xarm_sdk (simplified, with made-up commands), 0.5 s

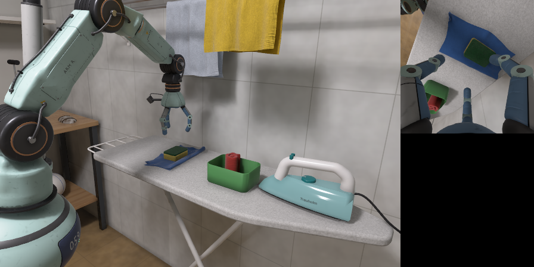R 352 413 1022, 0 0 -100, 61 79 0, 94, tips 0 -55 147, 47 27 147, -48 28 147. Camera 339 -688 1329, 10 95 -29, 99 -11 1
arm.set_servo_cartesian([351.7, 412.9, 1021.5, 179.9, -0.1, 142.5])
arm.set_gripper_position(562)
arm.move_thumb(0.0, -54.9, 146.6)
arm.move_index(47.3, 27.2, 146.5)
arm.move_middle(-48.0, 27.9, 146.8)

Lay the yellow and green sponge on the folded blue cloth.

arm.set_servo_cartesian([351.5, 403.9, 1031.4, 180.3, 0.0, 142.5])
arm.set_gripper_position(561)
arm.move_thumb(0.0, -54.9, 146.7)
arm.move_index(47.2, 27.1, 146.6)
arm.move_middle(-47.8, 28.0, 146.9)
